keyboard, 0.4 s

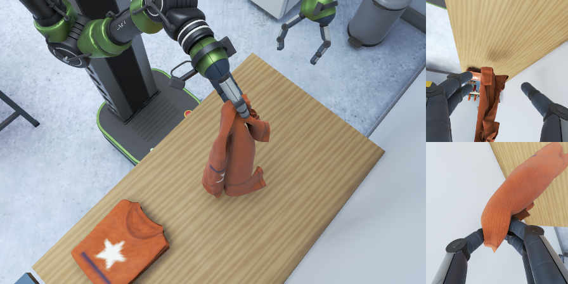R 58 589 287, 52 71 -48, -22 65 73, 0, tips 0 -10 146, 12 6 146, -12 5 146. L 236 779 554, -33 73 -60, 88 1 -47, 80, tips 0 49 146, 12 -48 147, -12 -48 147. Base. Camera 1102, 0 94 35, 100 -1 0

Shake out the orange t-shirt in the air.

R> d5 w4 L> d4 w5 B 0 -5 -0.3
